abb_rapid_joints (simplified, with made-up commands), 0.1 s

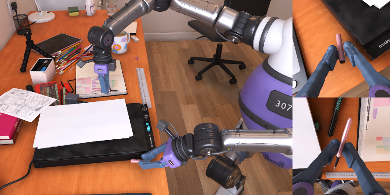R joints -47 115 30 79 111 -75 -121, 481 -564 68, 0 0 -100, -84 -54 -1, 9. L joints 73 -13 -75 40 83 -39 -22, 638 -224 36, 33 -72 -61, -91 -42 0, 12. Torso joints 66. Camera 1095 172 694, -62 -53 -58, -65 76 0
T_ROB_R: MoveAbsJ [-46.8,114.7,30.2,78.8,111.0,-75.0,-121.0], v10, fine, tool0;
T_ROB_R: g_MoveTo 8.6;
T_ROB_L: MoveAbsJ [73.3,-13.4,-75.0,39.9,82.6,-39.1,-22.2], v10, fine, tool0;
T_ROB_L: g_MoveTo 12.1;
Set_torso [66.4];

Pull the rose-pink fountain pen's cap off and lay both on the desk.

T_ROB_R: MoveAbsJ [-50.3,113.8,29.5,78.4,110.3,-71.0,-122.0], v300, fine, tool0;
T_ROB_R: g_MoveTo 5.1;
T_ROB_L: MoveAbsJ [72.0,-13.8,-74.9,38.9,82.4,-38.2,-23.5], v100, fine, tool0;
T_ROB_L: g_MoveTo 0.0;
